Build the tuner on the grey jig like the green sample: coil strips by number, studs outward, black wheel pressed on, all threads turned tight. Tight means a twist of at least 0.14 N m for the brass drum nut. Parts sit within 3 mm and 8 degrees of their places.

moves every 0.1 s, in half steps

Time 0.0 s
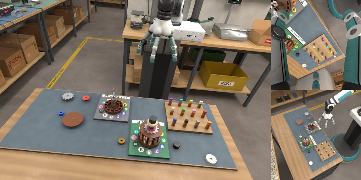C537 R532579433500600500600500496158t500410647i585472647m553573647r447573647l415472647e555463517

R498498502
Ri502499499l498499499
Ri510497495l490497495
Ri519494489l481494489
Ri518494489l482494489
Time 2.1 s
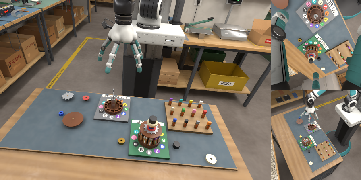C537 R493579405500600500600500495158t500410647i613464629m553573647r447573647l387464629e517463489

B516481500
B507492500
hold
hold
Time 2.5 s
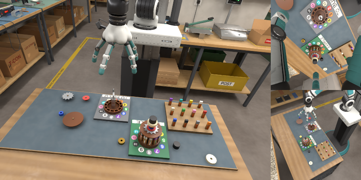C537 R488579401500600500600500495158t500410647i613464629m553573647r447573647l387464629e512463485

hold
hold
hold
hold
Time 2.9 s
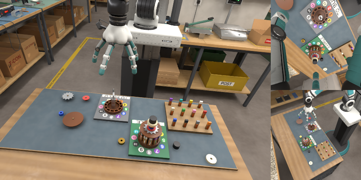C537 R488579401500600500600500495158t500410647i613464629m553573647r447573647l387464629e512463484

R500498504
hold
hold
R500502502t500501500m499499500r501499500
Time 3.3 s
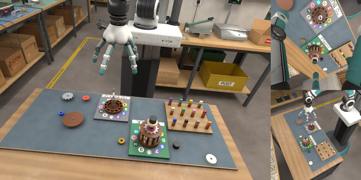C537 R488579401500600500600500495158t500410647i613464629m553573647r447573647l387464629e512463485

R504506504500502500500t500505500m497496500r503496500
R517510504498506500500t500508500m495494500r505494500
R527512503498512500500t500510500m494492500r506492500
R539514506500516500500t500510500m494492500r506492500
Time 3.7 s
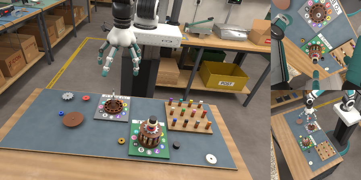C537 R493581401500600500599500489144t500420647i613464629m547565647r453565647l387464629e512463484

R547518505500518498500t500508500m494491500r506491500
R551520504500520498500t500506500m494491500r506491500
R553522506500522500500t500505500m494491500r506491500
R553522504500522500500t500506500m494491500r506491500
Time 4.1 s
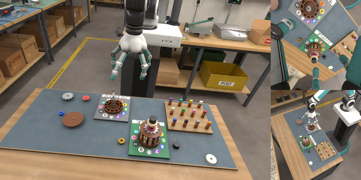C537 R503586401500600500597500476124t500428647i613464629m540556647r460556647l387464629e515463483

R553522506500522498500t500507500m494491500r506491500
R553524506500522498500t500508500m493491500r507491500
R553524504500522500500t500508500m493491500r507491500
R553526504500520500500t500508500m493491500r507491500
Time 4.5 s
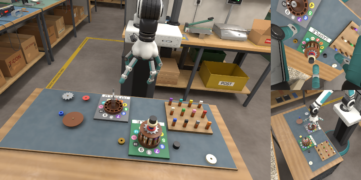C537 R516592402499600500591501458097t500438647i613464629m532544647r468544647l387464629e518464481

R553526504500520498500t500508500m493491500r507491500
R553526506500522498500t500508500m493490500r507490500
R551526506498522500500t500509500m493490500r507490500
R551526506500520500500t500510500m493490500r507490500
